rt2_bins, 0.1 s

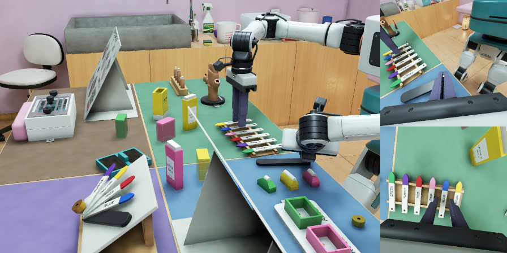R 449 -317 858, 0 0 -100, -16 -99 0, 34. L 412 -44 851, -54 -58 -61, -73 68 0, 4. Base. Camera 1124 647 1342, -42 -82 -40, -89 46 -1

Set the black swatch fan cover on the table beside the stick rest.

0 128 128 128 128 128 128 187 128 128 127 128 128 128 255 128 128 128
